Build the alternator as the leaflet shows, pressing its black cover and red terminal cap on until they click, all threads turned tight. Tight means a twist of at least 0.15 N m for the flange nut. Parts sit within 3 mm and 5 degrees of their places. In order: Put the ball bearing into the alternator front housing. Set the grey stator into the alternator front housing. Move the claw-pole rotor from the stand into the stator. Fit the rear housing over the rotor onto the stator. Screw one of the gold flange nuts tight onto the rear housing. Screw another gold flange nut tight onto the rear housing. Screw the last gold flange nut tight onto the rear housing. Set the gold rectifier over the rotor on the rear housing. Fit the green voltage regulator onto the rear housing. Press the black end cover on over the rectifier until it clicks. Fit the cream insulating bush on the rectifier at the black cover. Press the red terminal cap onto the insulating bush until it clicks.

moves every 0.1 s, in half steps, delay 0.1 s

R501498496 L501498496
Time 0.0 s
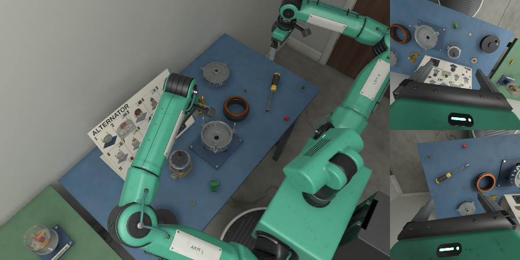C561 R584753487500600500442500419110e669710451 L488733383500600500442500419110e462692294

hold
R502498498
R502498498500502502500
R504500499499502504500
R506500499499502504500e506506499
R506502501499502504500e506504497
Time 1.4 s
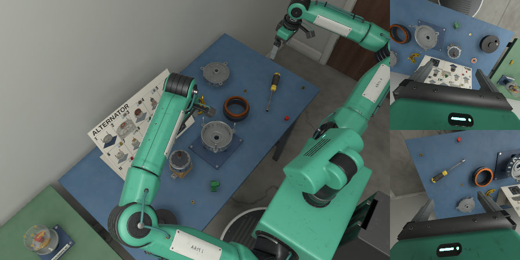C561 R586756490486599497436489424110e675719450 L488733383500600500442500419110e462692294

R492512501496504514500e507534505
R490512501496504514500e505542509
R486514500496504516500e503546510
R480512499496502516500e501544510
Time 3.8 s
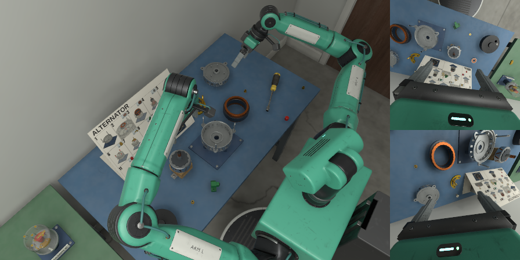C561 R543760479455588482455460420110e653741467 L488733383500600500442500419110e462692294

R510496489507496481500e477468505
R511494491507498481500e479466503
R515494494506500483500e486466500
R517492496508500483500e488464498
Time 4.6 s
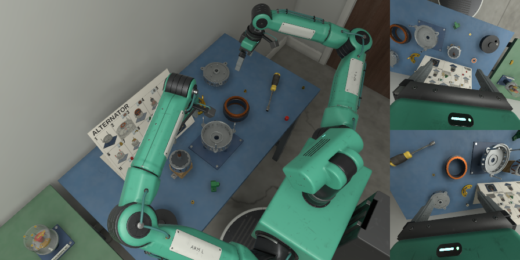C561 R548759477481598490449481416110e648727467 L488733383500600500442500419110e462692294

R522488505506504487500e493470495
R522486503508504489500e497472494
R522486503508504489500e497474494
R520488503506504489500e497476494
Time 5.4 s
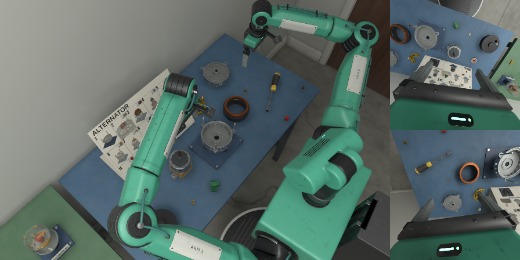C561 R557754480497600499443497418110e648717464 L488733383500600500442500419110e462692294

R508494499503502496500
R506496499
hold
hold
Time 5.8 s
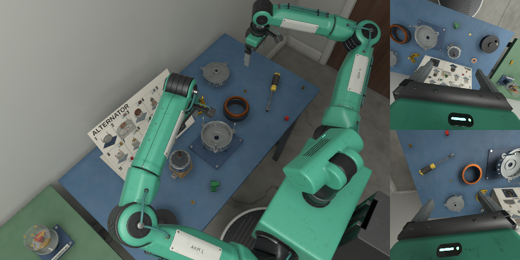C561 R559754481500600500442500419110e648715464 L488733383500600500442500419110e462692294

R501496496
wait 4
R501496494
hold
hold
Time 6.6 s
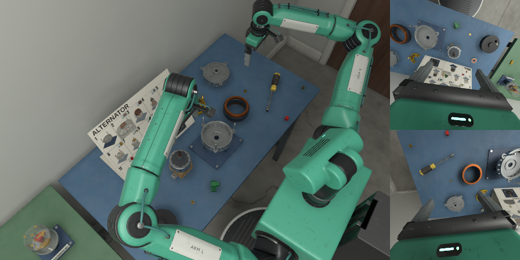C561 R559753481500600500442500419110e648715464 L488733383500600500442500419110e462692294

hold
R499510494500500500460 L493512493500500500460
R497528492500500500460e495522509 L483530488500500500460
R494550487500500500460e498534512 L468552482500500500466
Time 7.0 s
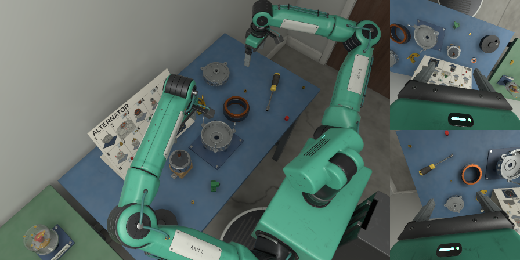C561 R558755480500600500442500419095e648715464 L487735382500600500442500419087e461693294

R492568485500500500460e496540514 L457570476
R490582481500500500470 L451582471
R491590479 L450586469
R491594479e492536511 L448590469e470550466
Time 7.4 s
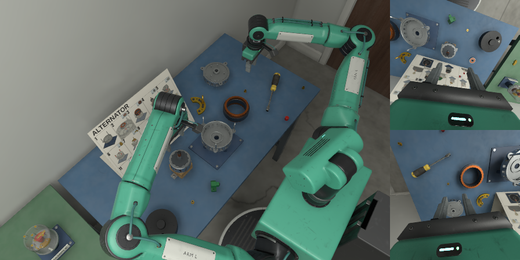C561 R556771477500600500442500419036e648723466 L477750378500600500442500419064e456700288

R491594479e490536511 L447590471e474548466
R490596481e489536511 L447590471e476550469
R490592483 L447590471e478550469
R490584483 L445590471502500500500e480552471
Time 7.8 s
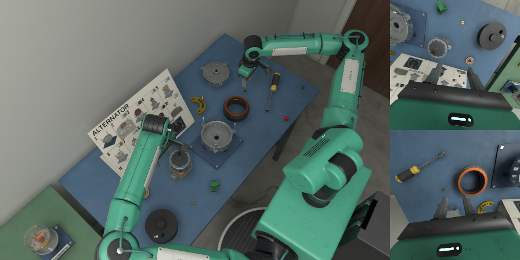C561 R554792474500600500442500419036e647731468 L466770372500600500442500419064e450711281

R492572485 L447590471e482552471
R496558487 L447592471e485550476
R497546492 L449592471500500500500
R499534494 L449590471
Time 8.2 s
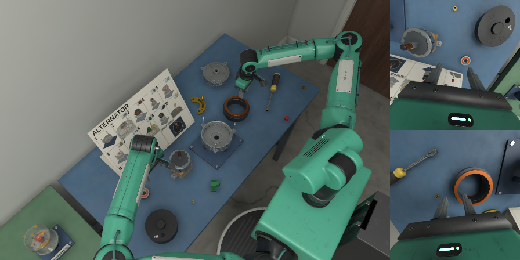C561 R552807471500600500442500419036e644734470 L454790366500600500442500419064e446722274

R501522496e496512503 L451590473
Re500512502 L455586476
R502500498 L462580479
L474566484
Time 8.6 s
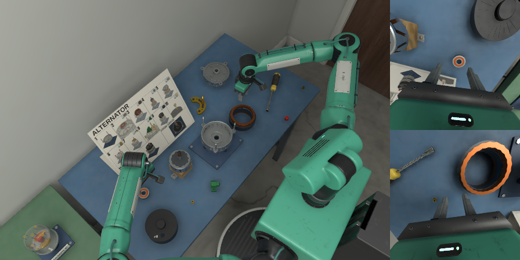C561 R552811471500600500442500419036e643736470 L444810361500600500442500419064e444732270

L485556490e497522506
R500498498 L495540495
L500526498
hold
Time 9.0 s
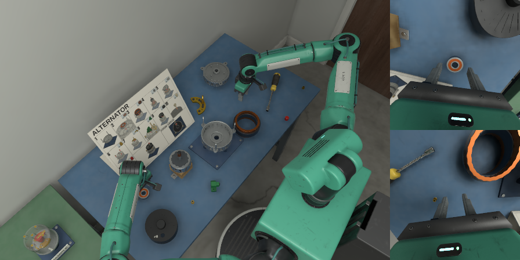C561 R552811471500600500442500419036e643737470 L441821359500600500442500419064e443738270

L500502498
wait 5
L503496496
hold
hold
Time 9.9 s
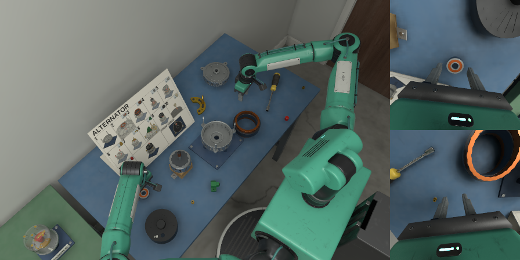C561 R552811471500600500442500419036e643737470 L441822359500600500442500419064e443738270

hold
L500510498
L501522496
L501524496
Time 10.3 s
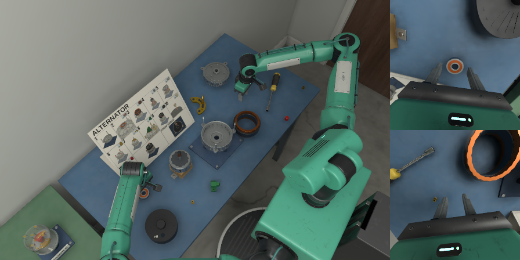C561 R552811471500600500442500419036e643737470 L441823359500600500442500419064e443739270

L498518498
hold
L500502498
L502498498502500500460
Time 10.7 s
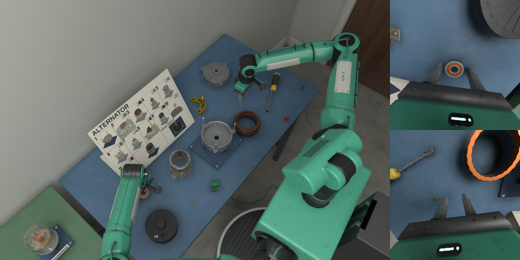C561 R552811471500600500442500419036e643737470 L441827359500600500442500419064e443741271

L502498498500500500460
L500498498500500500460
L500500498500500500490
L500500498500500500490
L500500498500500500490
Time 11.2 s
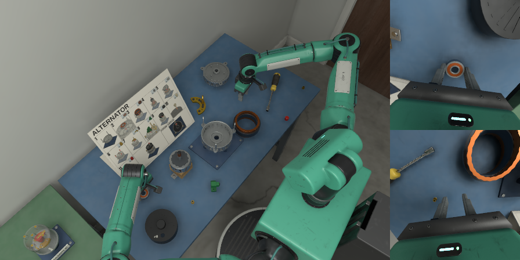C561 R552811471500600500442500419036e643737470 L441827359500600500442500419046e443741271

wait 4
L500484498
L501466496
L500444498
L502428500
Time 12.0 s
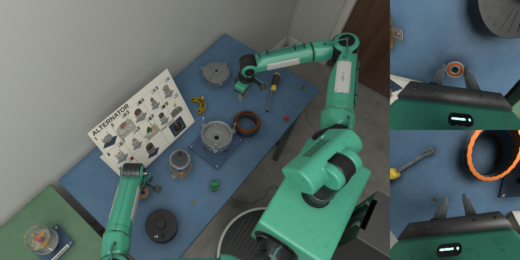C561 R552811471500600500442500419036e643737470 L441824359500600500442500419046e443740270

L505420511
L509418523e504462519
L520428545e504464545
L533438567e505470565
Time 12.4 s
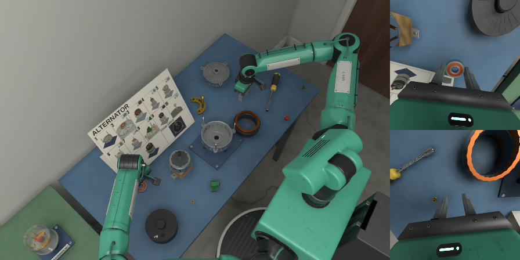C561 R552811471500600500442500419036e643736470 L441808361500600500442500419046e444733270

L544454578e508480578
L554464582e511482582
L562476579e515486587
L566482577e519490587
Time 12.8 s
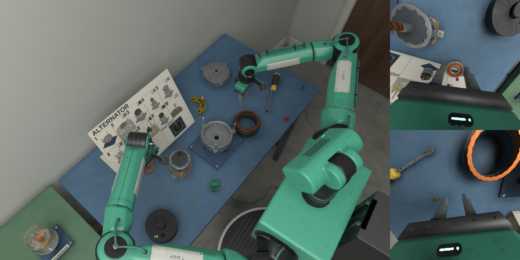C561 R552811471500600500442500419036e643736470 L450797378500600500442500419046e445727286

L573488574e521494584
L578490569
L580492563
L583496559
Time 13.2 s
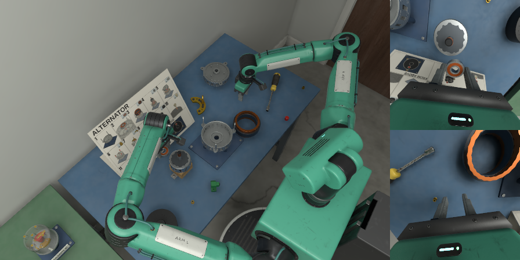C561 R552811471500600500442500419036e643736470 L465795394500600500442500419046e450725303

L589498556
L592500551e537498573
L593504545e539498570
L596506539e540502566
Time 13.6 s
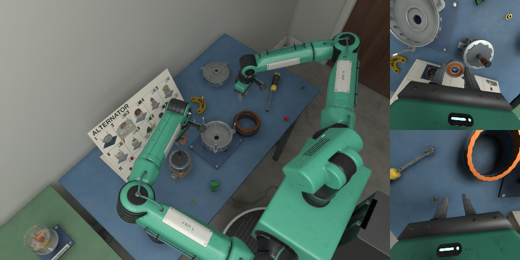C561 R552811471500600500442500419036e643736470 L484795407500600500442500419046e457724319

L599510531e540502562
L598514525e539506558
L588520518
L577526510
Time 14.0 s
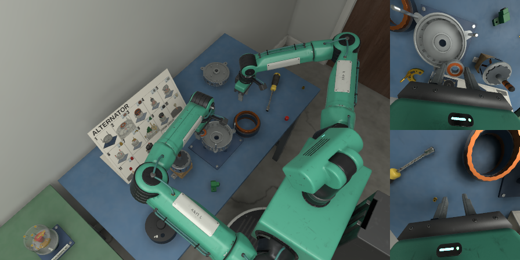C561 R552811471500600500442500419036e643736470 L505797415500600500442500419046e465724332

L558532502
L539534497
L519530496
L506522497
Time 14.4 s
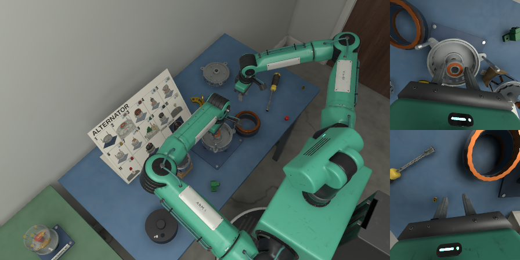C561 R552811471500600500442500419036e643736470 L518804417500600500442500419046e470728339

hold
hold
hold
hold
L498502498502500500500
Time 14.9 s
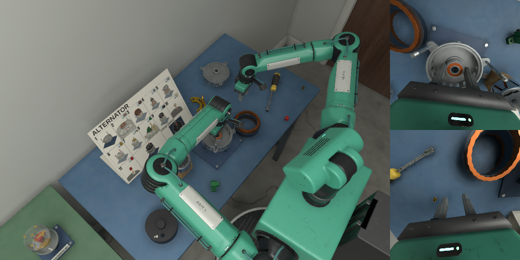C561 R552811471500600500442500419036e643736470 L519808417500600500442500419046e471729340

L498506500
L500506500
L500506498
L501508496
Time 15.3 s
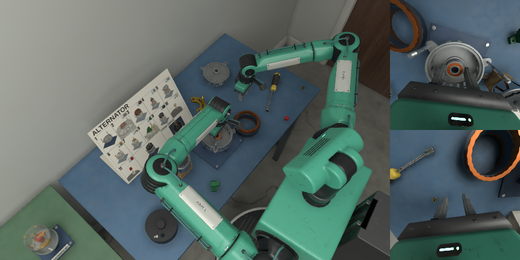C561 R552811471500600500442500419036e643736470 L518809417500600501442501419046e470730340

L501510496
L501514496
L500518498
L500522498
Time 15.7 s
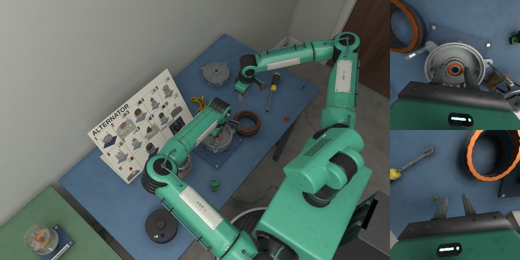C561 R552811471500600500442500419036e643736470 L519810417500600501442501419046e470731340

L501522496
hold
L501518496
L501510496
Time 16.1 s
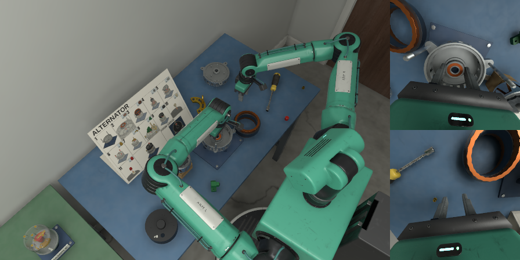C561 R552811471500600500442500419036e643736470 L519811417500600501442501418046e471731341

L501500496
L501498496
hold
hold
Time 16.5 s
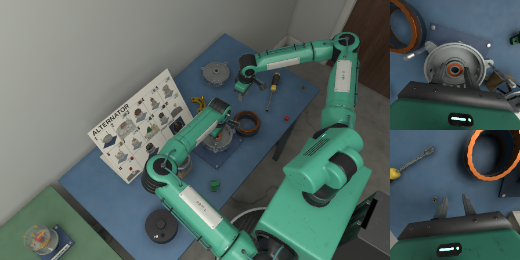C561 R552811471500600500442500419036e643736470 L519811417500600501442501418046e470731340

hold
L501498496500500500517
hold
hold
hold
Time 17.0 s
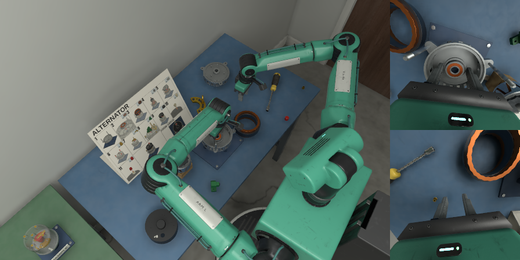C561 R552811471500600500442500419036e643736470 L519811417500600501442501418063e470731340

R501496496 L500496498
R503486492 L500484498
R508474485 L497468496
R519472462 L486450486
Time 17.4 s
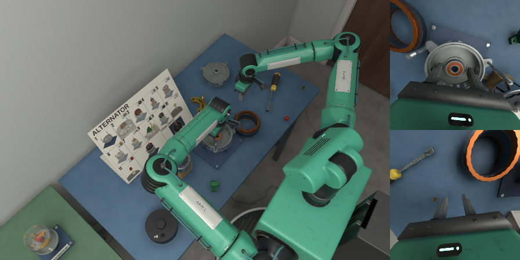C561 R552809470500600500442500419036e643736470 L518809417500600501442501418063e470731340

R528478441502500500500 L473438476500500500477
R534486430 L455438462e472462452
R536498428 L438444449
R530510439 L427452444
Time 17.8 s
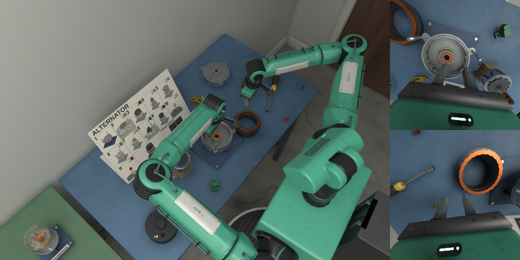C561 R559806458500600501442500419036e649737468 L511796411500600501442501418040e466724333

R522520455 L423458441
R512522471 L423464441
R506520487500500502500 L425470442
L430476446e472490434
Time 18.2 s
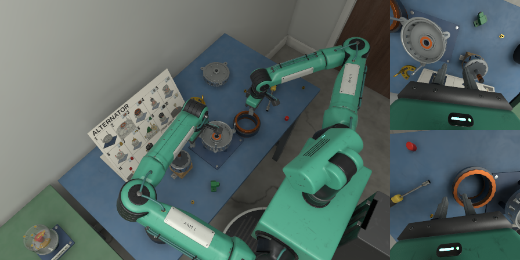C561 R562810450499600501442500419036e652740467 L495788399500600501442501418040e457719317

R502502498 L438482451
L449492459
L460502466
L475510478
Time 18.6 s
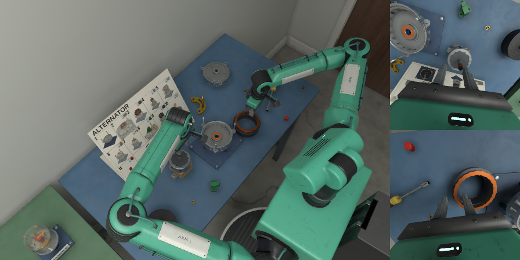C561 R563811450499600501442500419036e653740467 L482785390500600501442501418040e452718303

L489514489
L497508496
hold
L501498496
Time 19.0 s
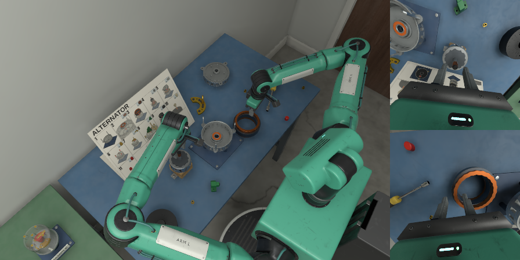C561 R563811450499600501442500419036e653740467 L479788388500600501442501418040e450720300

hold
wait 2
R500514498
R500530498500500498500
R502540498
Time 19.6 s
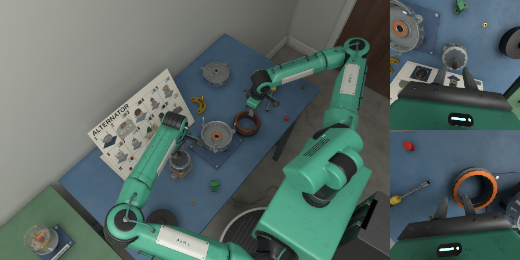C561 R563812450499600501442500419036e653740467 L479788388500600501442501418040e450720300

R502540498
R500532498
R500524498500500500500
R501512496
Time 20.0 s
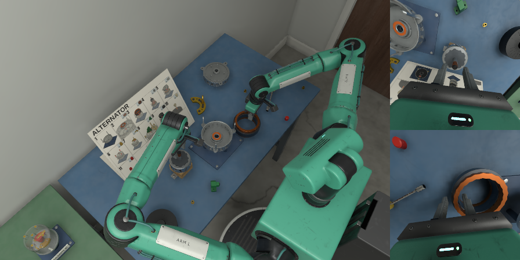C561 R563821451500600501442500419036e650742468 L479788388500600501442501418040e450720300

hold
hold
R500496498500500500464
hold
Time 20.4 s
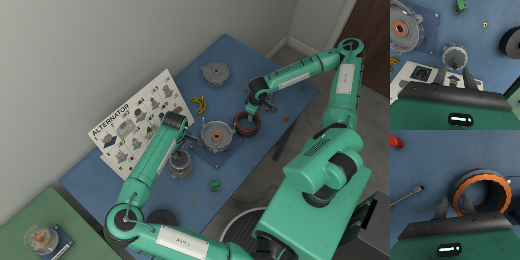C561 R563823450500600500442500419036e650742469 L479788388500600501442501418040e450720300

R500498498
hold
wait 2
R500482498
R500464498
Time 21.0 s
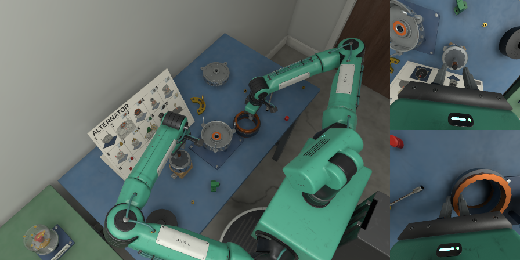C561 R563822450500600500442500419017e650742469 L479788388500600501442501418040e450720300

R499438496
R495414495 L501498496500500500500
R481404504
R466406512
